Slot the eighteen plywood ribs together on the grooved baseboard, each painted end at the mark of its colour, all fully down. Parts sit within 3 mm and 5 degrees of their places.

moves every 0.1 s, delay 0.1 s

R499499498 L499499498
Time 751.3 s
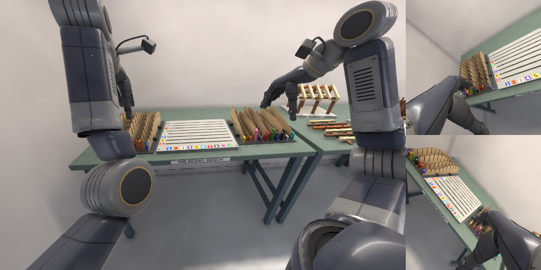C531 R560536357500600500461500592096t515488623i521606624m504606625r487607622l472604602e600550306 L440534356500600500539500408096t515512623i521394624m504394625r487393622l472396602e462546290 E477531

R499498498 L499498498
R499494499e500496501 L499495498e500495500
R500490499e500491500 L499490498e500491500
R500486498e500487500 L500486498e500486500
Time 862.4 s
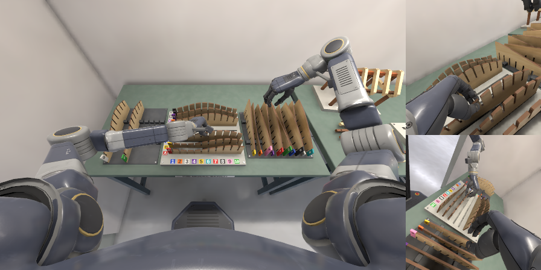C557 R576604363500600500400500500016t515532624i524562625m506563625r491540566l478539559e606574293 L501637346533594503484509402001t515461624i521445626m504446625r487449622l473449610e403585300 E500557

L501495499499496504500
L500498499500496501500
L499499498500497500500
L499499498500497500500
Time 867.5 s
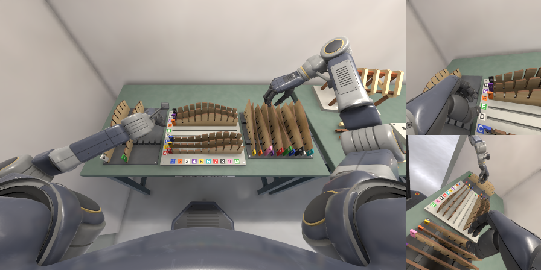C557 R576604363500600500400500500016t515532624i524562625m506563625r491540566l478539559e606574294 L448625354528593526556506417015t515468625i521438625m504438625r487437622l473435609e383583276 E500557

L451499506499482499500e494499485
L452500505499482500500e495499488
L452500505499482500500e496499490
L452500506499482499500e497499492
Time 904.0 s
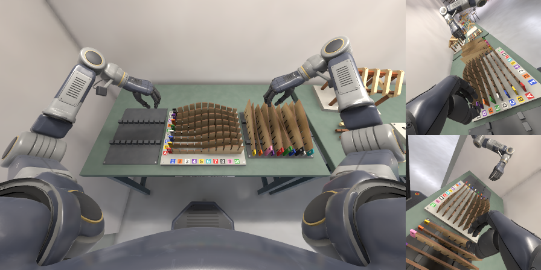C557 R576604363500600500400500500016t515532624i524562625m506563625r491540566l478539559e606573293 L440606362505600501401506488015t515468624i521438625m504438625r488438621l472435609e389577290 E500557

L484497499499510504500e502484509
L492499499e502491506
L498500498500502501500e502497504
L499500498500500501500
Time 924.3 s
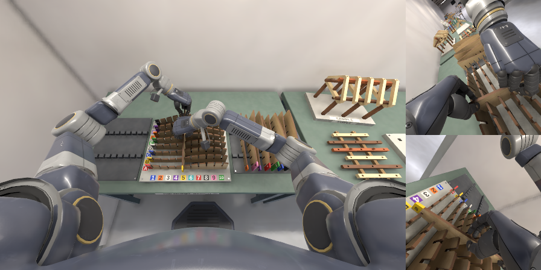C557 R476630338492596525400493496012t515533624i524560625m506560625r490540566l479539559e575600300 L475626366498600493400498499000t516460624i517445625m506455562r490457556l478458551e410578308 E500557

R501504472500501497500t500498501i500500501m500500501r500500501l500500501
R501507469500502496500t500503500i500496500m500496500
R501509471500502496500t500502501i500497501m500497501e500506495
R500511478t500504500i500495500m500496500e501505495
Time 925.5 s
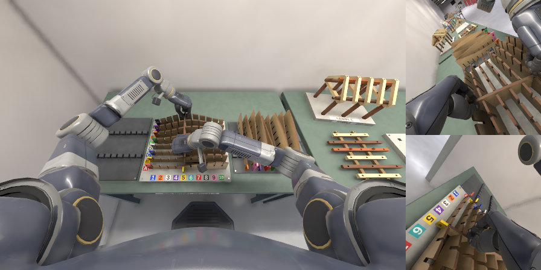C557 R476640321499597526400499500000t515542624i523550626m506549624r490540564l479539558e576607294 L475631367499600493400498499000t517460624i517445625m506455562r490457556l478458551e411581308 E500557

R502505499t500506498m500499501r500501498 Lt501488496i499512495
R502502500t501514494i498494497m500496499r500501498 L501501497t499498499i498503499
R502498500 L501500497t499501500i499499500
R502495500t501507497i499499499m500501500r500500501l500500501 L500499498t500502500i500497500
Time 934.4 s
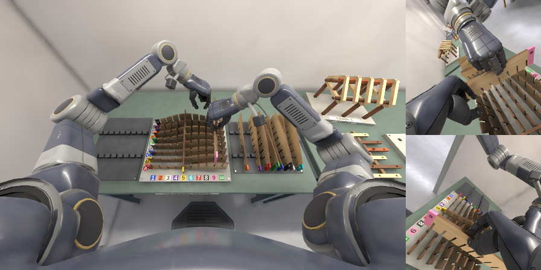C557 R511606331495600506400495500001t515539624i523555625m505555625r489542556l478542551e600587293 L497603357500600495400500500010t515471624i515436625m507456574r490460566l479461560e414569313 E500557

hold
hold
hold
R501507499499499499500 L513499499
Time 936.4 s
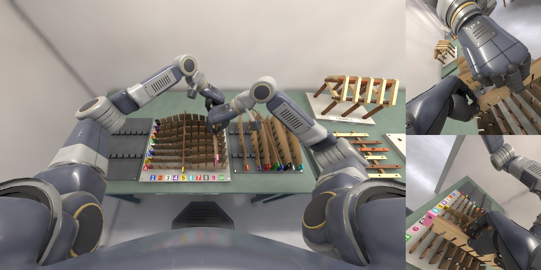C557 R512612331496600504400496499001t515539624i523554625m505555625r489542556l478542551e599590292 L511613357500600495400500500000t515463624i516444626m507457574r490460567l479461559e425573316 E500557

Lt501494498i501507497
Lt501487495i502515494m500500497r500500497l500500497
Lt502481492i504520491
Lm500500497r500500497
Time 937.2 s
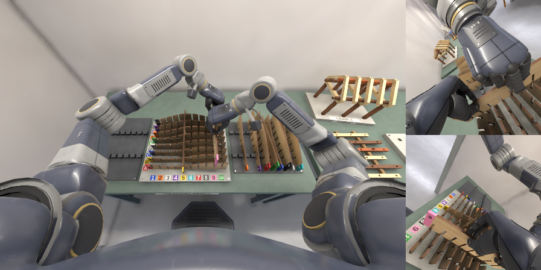C557 R512612331496600504400496499001t515539624i523554625m505555625r489542556l478542551e599590292 L511613357500600495400500500000t515461624i516446625m507457569r490460561l479460555e425573316 E500557

hold
Li504519491m500500497r500499497l500500498
hold
Lm500499497l500499498
hold
Lr499499499
R499500498500500499500t502518493i498489496r500501500 L499501498
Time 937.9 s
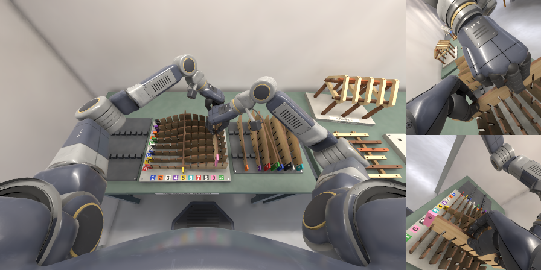C557 R512612331496600504400496499001t515539624i523554625m505555625r489542556l478542551e599590292 L511613357500600495400500500000t515462624i516446625m507456563r491459557l478459551e425573316 E500557

R498503498500501498500 L499503498500501499500
R498509498e500501500 L499509498m500499499r500498499
R499515499e500505496 L499515499
R500519499e500509493 L499519499
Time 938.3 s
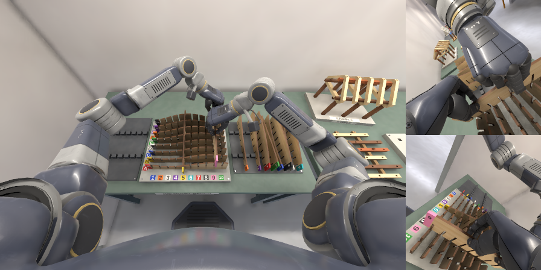C557 R511614331497600504400497500001t515539624i524554625m505555625r490543556l478542551e599590292 L511615357501600495400501501000t515462624i516447625m507455563r490458556l478459551e425574316 E500557

R500519499e499510493 L500519498
R500519499e498509494 L500519498
R499517499e498508495 L499518499
R500515499e498507495 L499517499
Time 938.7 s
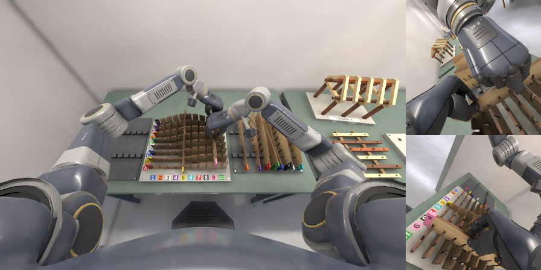C557 R511622331497600504400497500001t515539624i524554625m505555625r490543556l478542551e598593289 L511623357501600495400501501000t515462624i516447625m507454562r490457556l478459551e425578315 E500557

R500513499e499506495 L500515499
R500513499 L500514499
R500512499t501514495i498492496m500493496 L499512499
R500507499t500505499i499497499m500497499 L499507498
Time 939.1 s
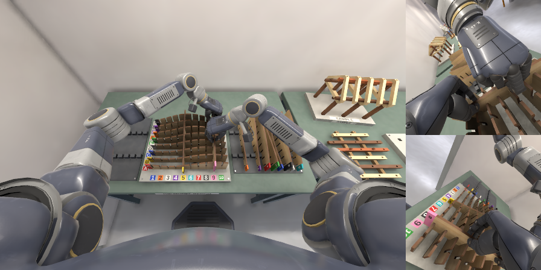C557 R511629331497600504400497500001t515539624i524554625m505555625r490543556l478542551e598596287 L511630357501600495400501501000t515461624i516446625m507454562r490457556l478459551e426581314 E500557

R500501499500500500500t500499500i500501500m500501500
R500499499t500498500i500502500m500502500
Rt500497500i500503500m500503500
Rt500496500i500504500m500504500
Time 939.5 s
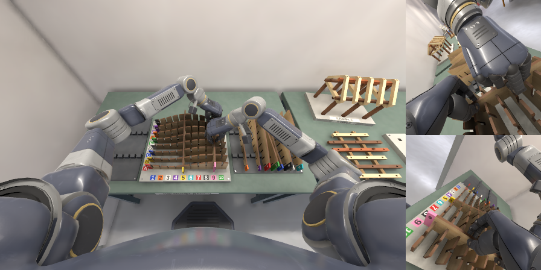C557 R511631331497600503400497500005t515537624i524556626m506557626r490543556l478542551e597597286 L511632357501600495400501501000t515461624i516446625m507454562r490457556l478459551e426582313 E500557

Rt500497500
Ri500503500r500499501l500499501
Rr500500503l501498504
Rr500498506l500499503
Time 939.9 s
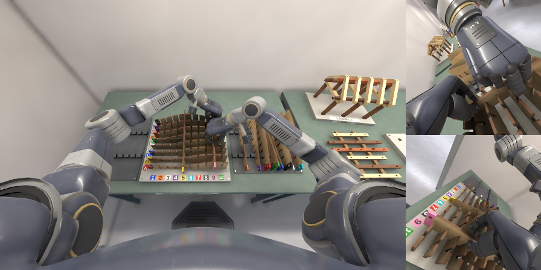C557 R511631331497600504400497500012t515533624i524560626m506560626r490543556l478542551e597597286 L511632357501600495400501501000t515461624i516446625m507455562r490457556l478459551e426582313 E500557

Rm501500500r500499504l501498505
Rr500497504l500500503
Rr500498503l500500503
Rr500499503l500500502
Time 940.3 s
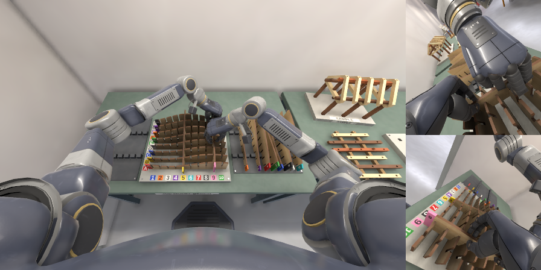C557 R511630331497600504400497500012t515533624i524561626m506560626r490541562l478540556e597597286 L511632357501600495400501501000t515461624i516446625m507455562r490457556l478459551e426582313 E500557

hold
R499498498i500499500r500501502
R499491497l501500501
R500484495t500502500i500497500m500498500l501499502
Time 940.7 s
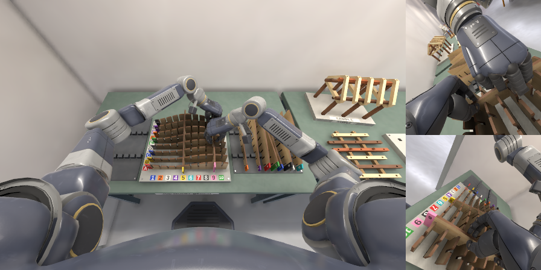C557 R511630331497600503400497500012t515533624i524561626m507560626r490540565l478540558e597597286 L511632357501600495400501501000t515461624i516446625m507455562r490457556l478459551e426582313 E500557

R500486489501500499500t501504499i499497499m500497499l501499501
R500493484t500503500i500496500m500496500
R500497482501500498500t500503499i500498499m500498499
R500499483t501507498i499496499m499496498r500500498l500501498
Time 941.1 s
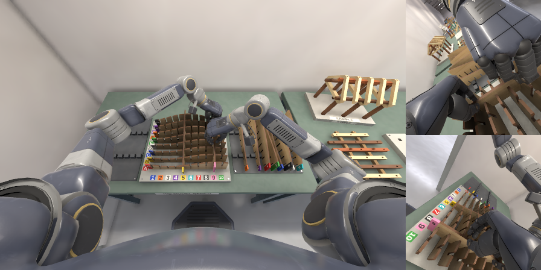C557 R511625326498600505400498500006t515536624i524557625m507557625r490540566l479539559e599596286 L511632357501600495400501501000t515461624i516446625m507455562r490457556l478459551e426582313 E500557

R500502486500500499500t500503500i500495500m500495500r500500501l500500501e504500495
R500506490t500501501i500497501m500497501r500500501l500500501 L499500499
R500510494t499499502i501497501m500497502r500500501 L500504500500501499500
R500512497t500502501i500497500m500497500 L500508500
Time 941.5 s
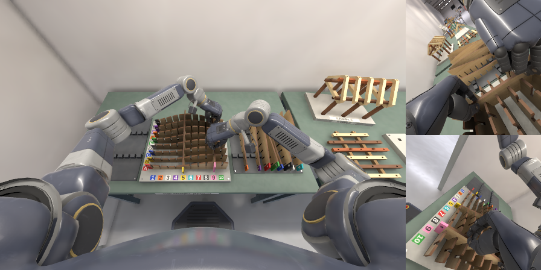C557 R512627321500600505400500500000t515540624i524553626m506553625r490540566l479539560e600597283 L511632357501600495400501501000t515461624i516446625m507455562r490457556l478459551e426582314 E500557

R500512499t500504500 L500510499500501500500e503502500
R500511500t501507497i499495498m500496498r500500499l500500499 L499510499e502501500
R500511499t501514494i498493497m499493496r500500497l501500497 L499510499
R500512499t500506498i499496499m500496499 L500509499
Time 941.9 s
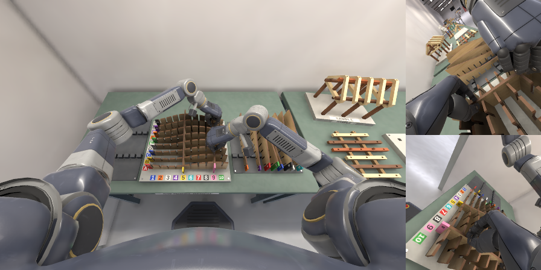C557 R512632321500600505400500500000t515542624i524550625m506551625r490540566l478539559e600599281 L511636358502600495400502503000t515461624i516446625m507455562r490457556l478459551e427583313 E500557

R500508499t500503499i499498499m500498499r500500497l501500497 L500506499
R501506499m500499500r500500497l500500498 Lt501486495i503514494
R501503499500500499500i500501500l500501498 L499502499t500495499i501505499
R501500500i501504501 L499501499t500501500i500499500
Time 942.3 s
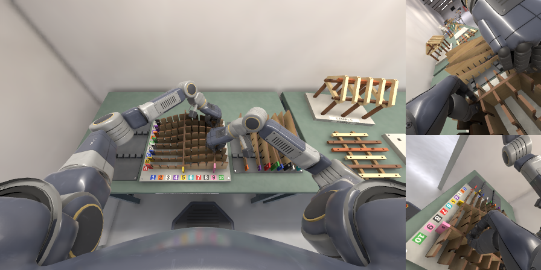C557 R512633321499600506400499500000t514539624i523547624m506548624r490540562l479539556e600600280 L511638358502600495400502502000t516462624i517446625m507455562r490457556l478459551e428584313 E500557

R501496500t501503499i501505501m500502501r500501500l500500501 L500500498t500502500i499498500
R500492500t500500499i501506501m500505501r500500502l500499502 L500498498t500503500i499497500
R499491499t500491500i501512501m500512501r500500504l500499504 Lt500503500i499497500
R499492498i501513501m500512500r500500504
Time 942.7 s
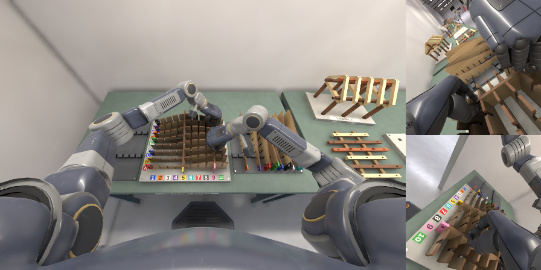C557 R512631321500600505400500500000t514539624i523549625m506552625r490540562l478539557e600600280 L511638357501600494400501503001t515465624i516443626m507455562r490457556l478459551e427584313 E500557

Ri501511500r500500502 L499498499t500501500i499498500m500500502r500501502l500501502
Rt501497500i500506499r500500501 Li500498500m500500504r500502504l500501503
R500499499 Lt500501500i500498500m500502508r500501503l500501503
Lm500501504r500501506l501501506
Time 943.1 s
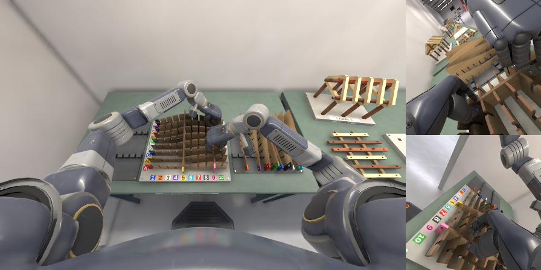C557 R512630321500600505400500500016t515531624i524562625m506562625r490540565l478539559e600599281 L511637358501600495400502503003t515466624i516441626m507455565r490459558l478459553e427584313 E500557

Lm500502505r500501505
Li500499500m500501504r500500504
R500498499 L500497499t500502500i500498500r500500502
R503488500 L499487499r500500502l500500501
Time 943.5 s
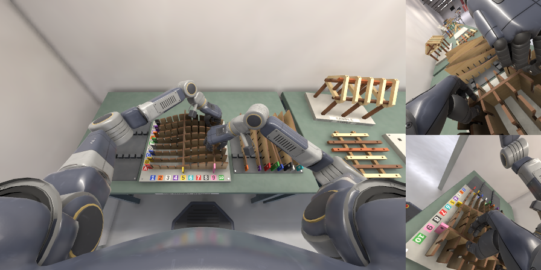C557 R512630321500600505400500500016t515531624i524562625m506563625r490540566l478539559e600599281 L511637358501600495400502503004t515467624i516439625m507457572r490459564l479460558e427584313 E500557

R509478502 L499474498m499499502
R524481505501500500500e513488496 L499464498i499499500e495483506
R538488509 L500459499e496479507
R546494511501500500500 L500457498e498479507
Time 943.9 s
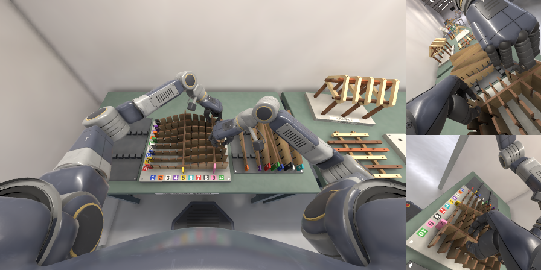C557 R519623323500600506400500500016t515531624i524562625m506563625r490540566l478539559e603595281 L511625358502600495400502503007t515469624i515438626m506456574r490459565l479460559e426580314 E500557

R548498512502500499500 L501457498e499478506
R547500512 L500458499
R546500512 L498458499t500501501i500499500
R546499512501499500500 L494460500
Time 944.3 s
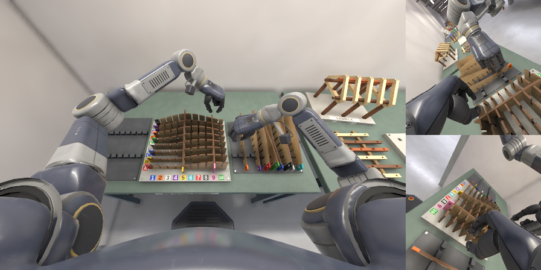C557 R540622329500600508400500500016t515531624i524562625m506563625r490540566l478539559e609593271 L511607358501600495400502502007t515469624i515437626m506456574r490459565l479460559e424570317 E500557

R546499512502500499500 L489463501t500501500
R547500511502500499500e508491491 L478475504e489486499
R546500511e508490494 L467487507501499500500t500501500
R544505511501500499500e505493497 L461495509t500501500
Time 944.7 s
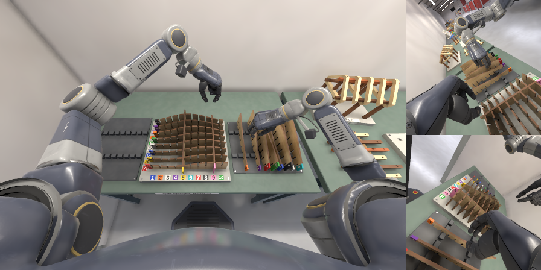C557 R561622335500599511400500500016t515531624i524562625m506563625r490540566l478539559e613591265 L504594359501600495400501502008t515470624i515437626m506456574r490459565l479460559e422563318 E500557

R539511510501500499500e502497498 L460499509500499501500i500499500
R526517507e499502498 L460500510
R512520502e497506499 L462500509t500501500
R503514500e498505499 L466500508500499500500
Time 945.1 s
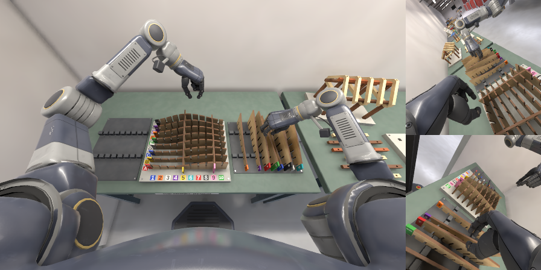C557 R575628339500599511400500500016t515531624i524562625m506563625r490540566l478539559e614590263 L488593364501600496400501501009t515471624i516436625m506456574r490459565l479460559e413563314 E500557

R499504499501500500500e499501500 L472500506
L484499502
L495499500500500501500
R500500499
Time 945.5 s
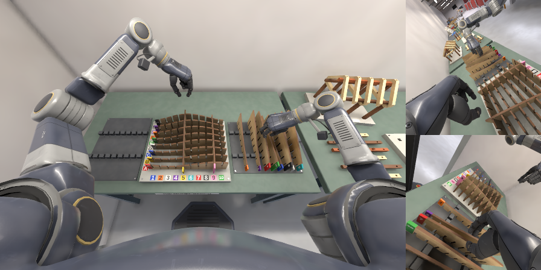C557 R576630339500599512400500500016t515531624i524562625m506563625r490540566l478539559e614592262 L478593366501600495400501500010t515471624i516436625m506456574r490459565l479460559e409563312 E500557

L500500499
hold
hold
hold
hold
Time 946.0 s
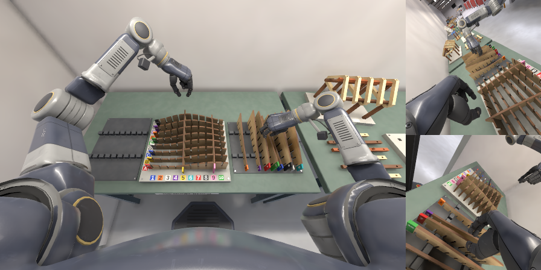C557 R576630339500599512400500500016t515531624i524562625m506563625r490540566l478539559e613592262 L478593366500600495400500500010t515471624i516436625m506456574r490459565l479460559e409563312 E500557

R499508499
R499516500
R500518500
R499515499
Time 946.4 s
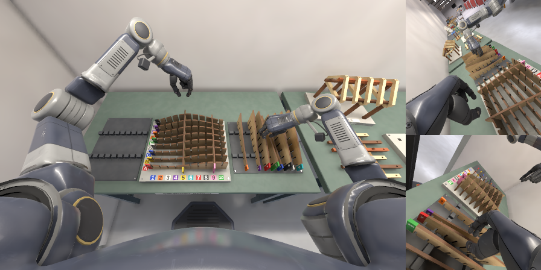C557 R576634339500599512400500500016t515531624i524562625m506563625r490540566l478539559e613593262 L478593366500600495400500500010t515471624i516436625m506456574r490459565l479460559e409563312 E500557

R499509499
hold
hold
Rt500503500i500497500m500497500
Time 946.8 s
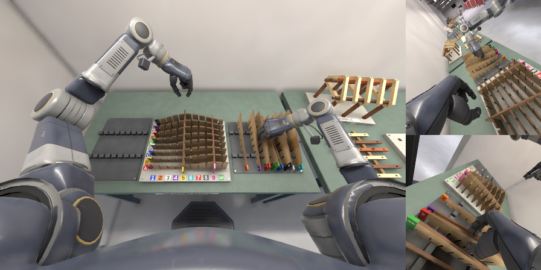C557 R576638339500599512400500500016t515531624i524562625m506563625r490540566l478539559e611595262 L478593366500600495400500500010t515471624i516436625m506456574r490459565l479460559e409563312 E500557

Rt500504500i500496500m500496500
Rt500504500i500496500m500496500
Rt500504500i500496500m500496500
Rt500503500i500496500m500496500
Rt500503500i500496500m500496500
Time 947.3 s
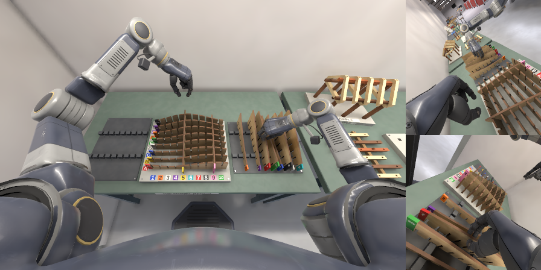C557 R576638339500599512400500500008t515535624i524558625m506558625r490540566l478539559e611595262 L478593366500600495400500500010t515471624i516436625m506456574r490459565l479460559e409563312 E500557

Rt500504500i500495500m500496500
Rt499500500i500499500m501500500
Rt500507497i499497498m500498498
Rt501515494i498494497m500494496r500500497l501501498
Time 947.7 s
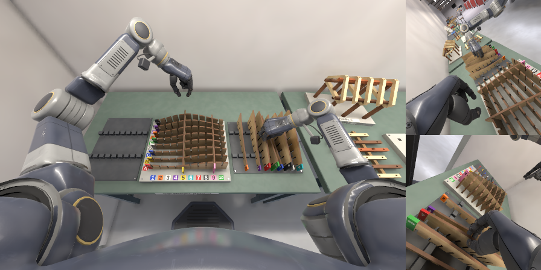C557 R576638339500599512400500500004t515536625i524555626m506555626r490540566l478539559e611595262 L478593366500600495400500500010t515471624i516436625m506456574r490459565l479460559e409563312 E500557

Rt502520492i498491496m499491495
Rt502518493m499492496r500500497l501501497
Rr500500497
Rr500500497l500500498
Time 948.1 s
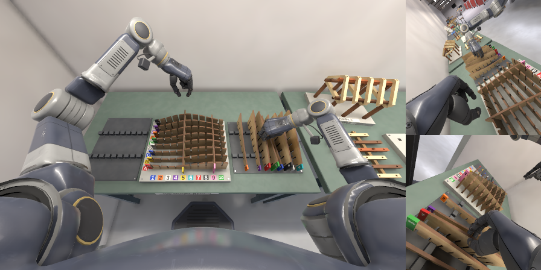C557 R576638339500599512400500500001t515539624i524555625m506555624r490540563l479540557e611595261 L478593366500600495400500500010t515471624i516436625m506456574r490459565l479460559e409563312 E500557

Rr500500497l500500498
R500497499
R500489498r500501497l500501498
R500479498
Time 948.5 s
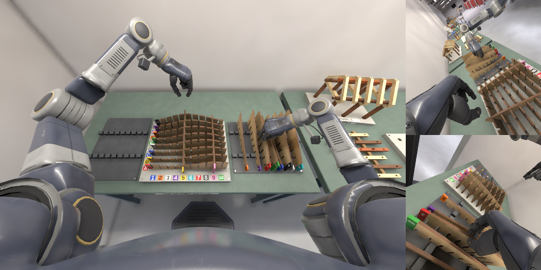C557 R576637339500599512400500500001t515539624i524555625m506555624r490540559l479540554e612595261 L478593366500600495400500500010t515471624i516436625m506456574r490459565l479460559e409563312 E500557

R500468498503500502500e507490500
R500459498506500504500r499501498l500501498e508490496
R500452498505501503500e508487499
R499449498503500502500e509481506
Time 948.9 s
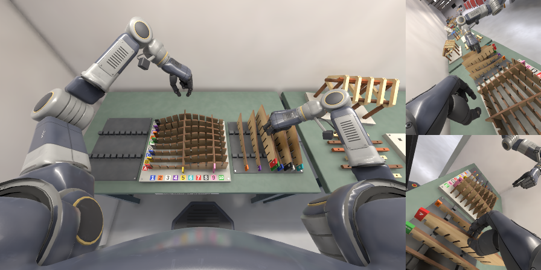C557 R576623339497598517400497500001t515539623i524554625m506555625r490541557l478542552e614591261 L478593366500600495400500500010t515471624i516436625m506456574r490459565l479460559e409563312 E500557

R497448499t503517493r500502499e509477511
R492450499e508476513
R477463498e504483514
R460478497e499493516
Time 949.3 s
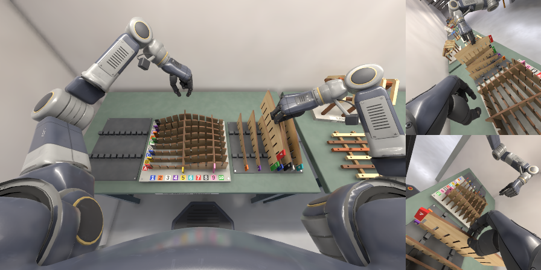C557 R573601339496598519400495500001t515539623i524554625m506555625r490543556l478542551e618582264 L478593366500600495400500500010t515471624i516436625m506456574r490459565l479460559e409563312 E500557

R450490497e495499518 L499499498
R447497497e493500520
R446500496e492501521
R447500496e490500524
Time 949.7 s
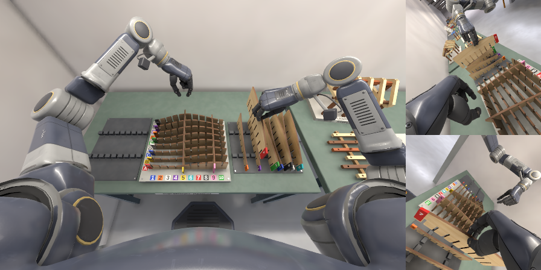C557 R552598338496598519400496500001t515539623i524554625m506555625r490543556l478542551e617580271 L478593366500600495400500500010t515471624i516436625m506456574r490459565l479460559e409562312 E500557

R447499496e488498527
R447499496e486496529
R447499496e483495531
R447499496e480494533
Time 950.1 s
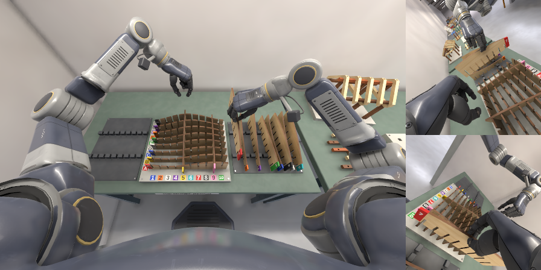C557 R529598337496598519400496500001t515539623i524554625m506555625r490543556l478542551e612579283 L478593366500600495400500500010t515471624i516436625m506456574r490459565l479460559e409563312 E500557

R447499496e478494533
R448500496e474493533
R449501496e472494531
R453502497e471494528
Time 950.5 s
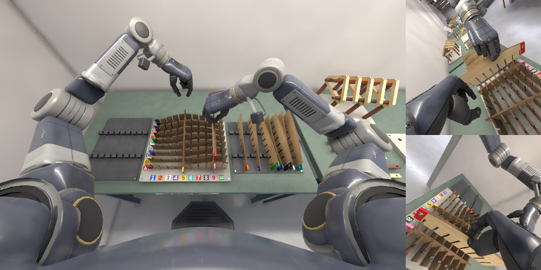C557 R506598335496598519400496500001t515539623i524554625m506555625r490543556l478542551e602575297 L478593366500600495400500500010t515471624i516436625m506456574r490459565l479460559e409563312 E500557

R466508497
R480512497
R492509498
hold
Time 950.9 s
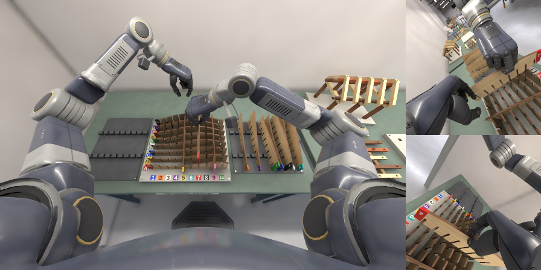C557 R493602335496598519400496500001t515539623i524554625m506555625r490543556l478542551e592575306 L478593366500600495400500500010t515471624i516436625m506456574r490459565l479460559e409563312 E500557

hold
hold
hold
R501505499501501502500 L512500499
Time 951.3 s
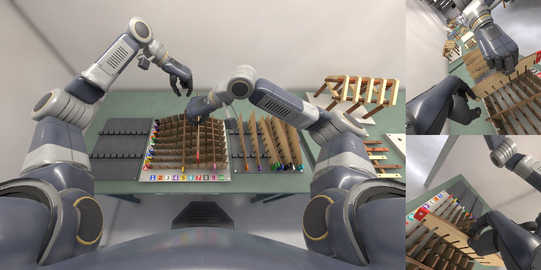C557 R493602335496598519400496500001t515539623i524554625m506555625r490543556l478542551e592575306 L478593366500600495400500500010t515471624i516436625m506456574r490459565l479460559e409563312 E500557

R502510499501501503500 L524501499
R503507499 L534502500
R502502499500500501500 L536505500t501499500i500501500
L524511499t501494499i500505499m500500499r500500499l500500499
